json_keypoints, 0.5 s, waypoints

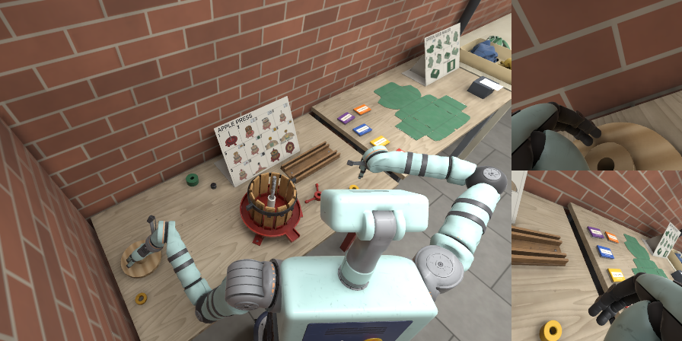R 531 -215 243, 0 0 -100, 92 -39 0, 40, tips 13 13 104, 17 66 106, 4 65 105. L 287 648 43, 29 33 -90, 74 -67 -1, 63, tips 13 -2 105, 18 -77 106, 3 -78 105. Base. Camera -179 249 1092, 64 -4 -76, -3 -100 3
{"right": {"points": [530.3, -215.3, 362.5, 503.2, -203.6, 242.4, 558.2, -226.8, 242.6], "thumb": [12.8, 13.1, 104.4], "index": [17.4, 65.6, 105.7], "middle": [3.8, 65.2, 105.3]}, "left": {"points": [252.3, 608.1, 151.1, 317.8, 620.0, 43.0, 256.3, 675.7, 43.7], "thumb": [13.0, -2.3, 104.6], "index": [17.7, -77.4, 105.8], "middle": [3.5, -78.4, 105.5]}, "base": [0.0, 0.0, 0.000]}

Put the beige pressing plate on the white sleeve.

{"right": {"points": [530.2, -215.4, 362.4, 503.2, -203.7, 242.3, 558.1, -226.9, 242.5], "thumb": [12.9, 13.2, 104.5], "index": [17.4, 65.7, 105.6]}, "left": {"points": [251.7, 607.8, 141.7, 311.5, 624.9, 33.8, 261.8, 669.9, 34.2], "thumb": [13.1, -9.9, 104.4], "index": [17.9, -70.2, 105.5], "middle": [3.5, -69.1, 105.5]}, "base": [0.1, -0.1, 0.000]}
